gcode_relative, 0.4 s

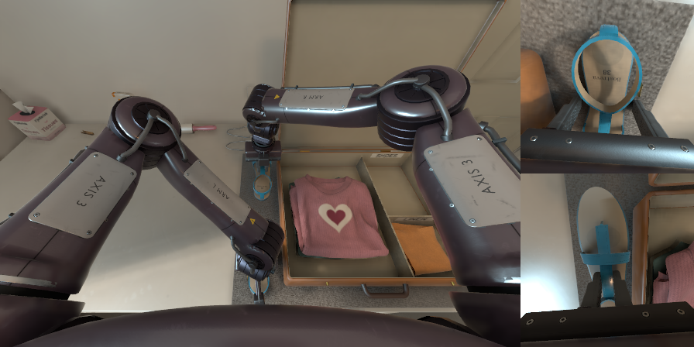R 577 -7 150, 10 1 -99, 5 -100 0, 16. L 297 10 26, 24 0 -97, -1 100 0, 76. Base. Head 0 52. Camera 132 0 688, 62 0 -79, 0 -100 0

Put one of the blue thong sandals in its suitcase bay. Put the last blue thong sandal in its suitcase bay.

T1 G91 G1 X0.0 Y0.0 Z0.0 A0.0 B0.0 C0.0 S10.9
T2 G91 G1 X-0.9 Y0.0 Z-2.5
